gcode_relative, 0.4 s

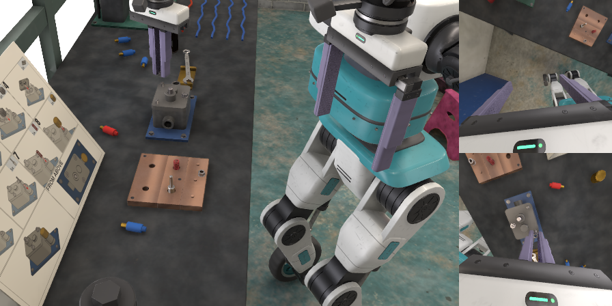R 451 -261 116, -1 0 -100, 57 -82 0, 12. L 370 310 305, 0 0 -100, 0 -100 0, 128. Base. Camera 803 740 727, -37 -68 -63, -90 44 6

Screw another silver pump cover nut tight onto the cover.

T1 G91 G1 X-1.0 Y-0.2 Z-5.3 A0.0 B0.0 C0.0 S0.2
